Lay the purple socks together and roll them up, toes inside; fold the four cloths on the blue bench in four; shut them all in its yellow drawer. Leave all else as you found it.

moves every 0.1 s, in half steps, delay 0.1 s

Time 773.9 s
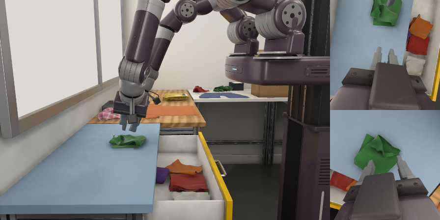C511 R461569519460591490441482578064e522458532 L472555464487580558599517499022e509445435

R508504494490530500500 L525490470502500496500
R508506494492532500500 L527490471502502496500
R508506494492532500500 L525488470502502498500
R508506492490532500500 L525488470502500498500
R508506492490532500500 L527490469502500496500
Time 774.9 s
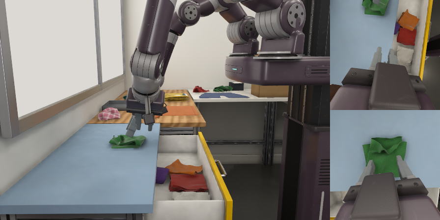C511 R464574514456590500496498600064e522461525 L485549446492579561599511499022e516440421

R502500500498508500500 L508496494
R502498502 L504498500
hold
L502498502502500500500
L502498502
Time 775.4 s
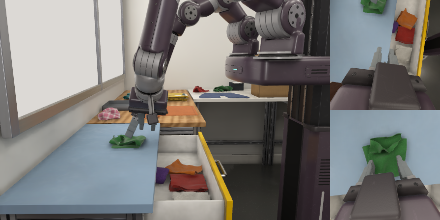C511 R464574514456590501502500600064e522461524 L487549444492579561599511498022e516440420

L502498502500500500500
R502500502
R502506502
R502512504
R500518504
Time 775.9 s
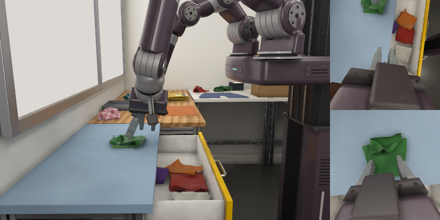C511 R464575514456590501501500600064e522463524 L487549444493578562599511498022e516440420

R500522504498502502500
R500520504
R500512502
hold
R502500502
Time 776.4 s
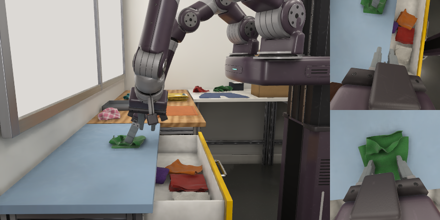C511 R464580514456590501502500600064e522468525 L487549444493578562599511498022e516440420

hold
hold
hold
R502502502
hold
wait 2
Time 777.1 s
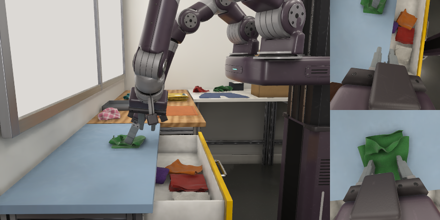C511 R464580514456590501502500600064e522468525 L487549444493578562599511498022e516440420

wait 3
R506500504
R514500512500498500500
R524500520
R532500525500498500500
R537500527500496500500
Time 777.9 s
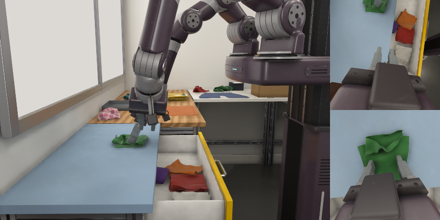C511 R468580518456590500501500600064e526468528 L487549444493578562599511498022e516440420

R537500529
R537500529500498498500
R537500527500496498500
R535502527
R535502529500496500500
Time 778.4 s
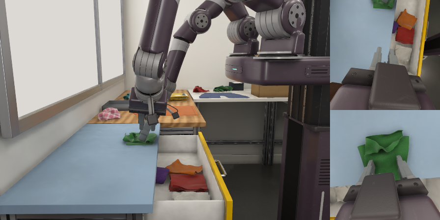C511 R477580525456590499497500600064e536468534 L487549444493578562599511498022e516440420

R537500529
R539500529500498500500
R532500525498498500500
R524500518498498500500
R516502512
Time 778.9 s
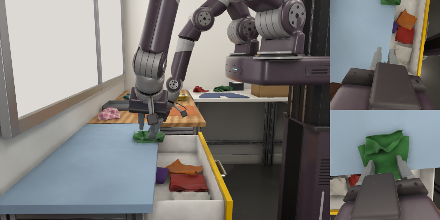C511 R485580531456590497495500600064e538464537 L487549445493578562599511498022e516440420

hold
hold
hold
R504482502500492500500
R506466502500482502500
R508464500498474506500
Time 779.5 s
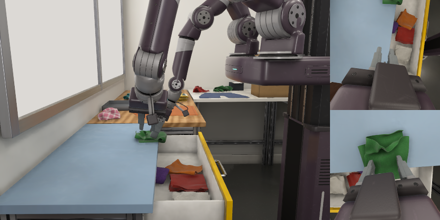C511 R486578532456590496490500600064e538461539 L486549444493578562599511498022e516440420

R512470500498470506500e492470516 Le500502500
R516478498498468506500e482474516 Le500504500
R516484498496468508500e478480520 Le500502502
R516486498496468508500e478486522 Le500502502
R518488498496468508500e484492522
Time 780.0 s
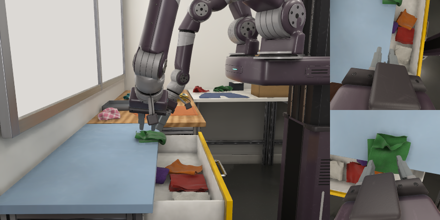C511 R490572531454587482463500593064e535454544 L487549445493578562599511498022e516440420

R518492498502474512500e494498512 Le500500500
R516496500510480518500e502504500
R516498500514480522500e506508494
R514498500516482524500e502512492
R514500502516482524500e496514492
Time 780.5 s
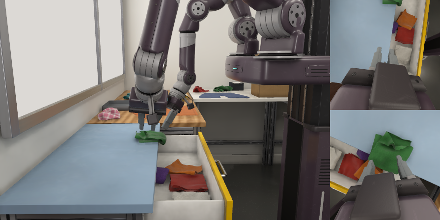C511 R494570531446581477443486581064e535455544 L487549445493578562599511498022e516440420

R514500502516482522500e494518494 Le500500500
R514500502516484522500e494520494
R514498502516484524500e494524494
R516498502516482524500e492528496
R514500500516482524500e488530498
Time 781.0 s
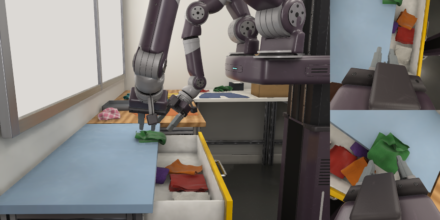C511 R497570531433572479437461567064e533461543 L487549445493578562599511498022e516440420

R514500500516482524500e486534500
R514500500516482524500e486536502
R514500502516484522500e490536500 Le500502502
R514502502518486522500e492538496 Le498500500
R514506502522488520500e492540486 Le496500500
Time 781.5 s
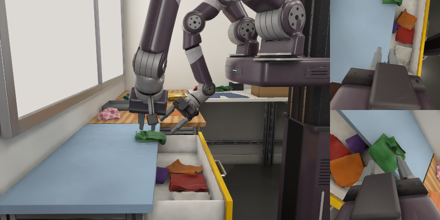C511 R501571531423560479438438548064e530470543 L486549445492578562599511498022e516440420

R514510502524490518500e494542476 Le496502500
R514510500524490518500e495542470 Le496502500
R514510500526492518500
R516510502526492518500
R516510504526490518500
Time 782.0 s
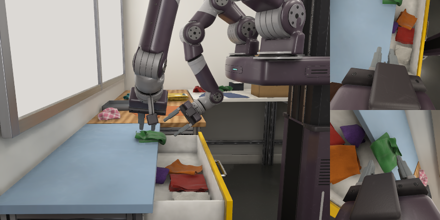C511 R504574531416551484446419525064e531481535 L487549445493578562599511498022e516440420

R516508502526490518500e511544470 Le500500498
R514508502526492518500e507546464 Le498500500
R510508502520494514500
R510506502514496510500
hold
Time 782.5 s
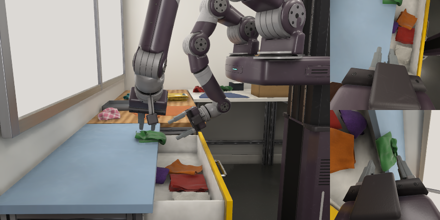C511 R508576531410542488458409502064e533491529 L486549444492578562599511498022e516440420

hold
hold
hold
R494504502502504500500
R486510502504508502500
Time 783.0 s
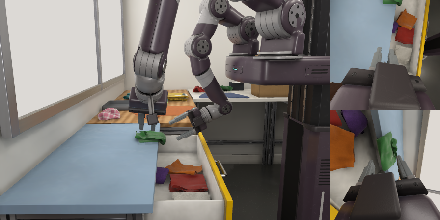C511 R507577531409541489459409500064e534491527 L487549445493578562599511498022e516440420

R478514500506512502500
R476516500506516500500
R472514501504512500500
R472512503504508500500
R468510503
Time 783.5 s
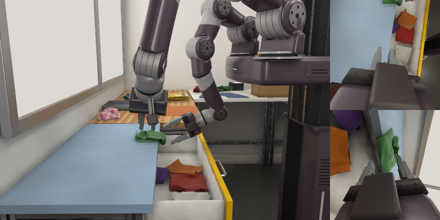C511 R500581531408540500460408500064e535493521 L487549444493578562599511498022e516440420

R470508503
R476506502
R484502502
hold
R500498500
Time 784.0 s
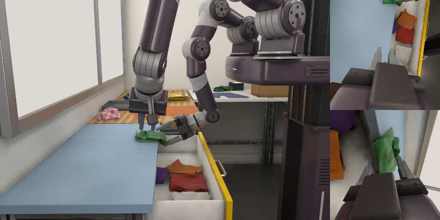C511 R494583531408540501460408500064e532493523 L487549444493578562599511498022e516440420

hold
hold
R500500502500500500494
hold
R502498502500500500494
hold
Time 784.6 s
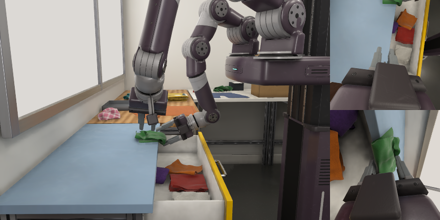C511 R494583531408540501460408500052e532493523 L487549444493578562599511498022e516440420

R502498502498500500494
hold
R502498502500500500494
hold
R502500500500500500494
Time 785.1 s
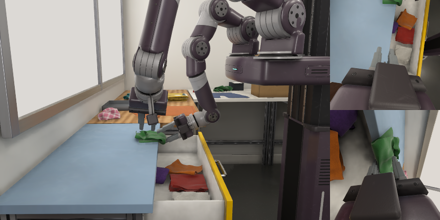C511 R494583531409540501460409501040e532493524 L487549444493578562599511498022e516440420

hold
R502498502500500500494
hold
R502498502500500500494
hold
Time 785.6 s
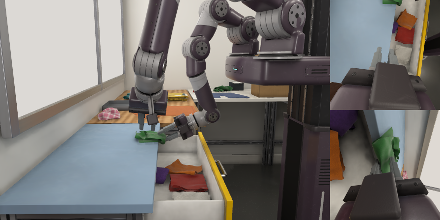C511 R494583531409541501459409501022e532493524 L487549444493578562599511498022e516440420

R502498500500500500494
hold
R500500502500500500494
hold
R502498502500500502497
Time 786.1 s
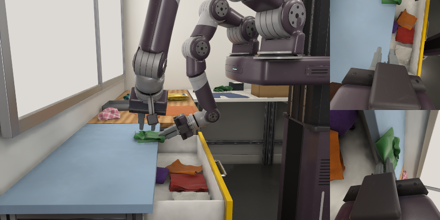C511 R494583531409541501459409500010e531493523 L487549444493578562599511498022e516440420

hold
R502500502500500500497
hold
hold
R502500500500500500504
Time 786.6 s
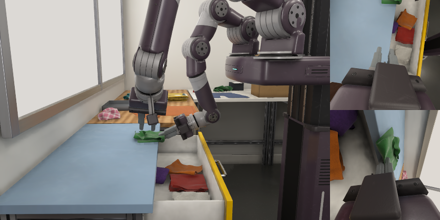C511 R494583531408540501460408500006e532493524 L487549444493578562599511498022e516440420

hold
hold
hold
hold
hold
hold
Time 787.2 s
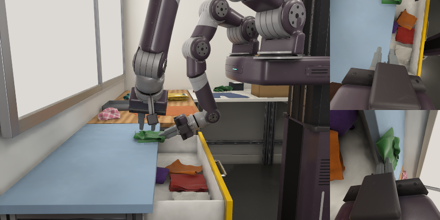C511 R494583531408540501460408500006e532493523 L487549444493578562599511498022e516440420

hold
R502498502
hold
hold
hold
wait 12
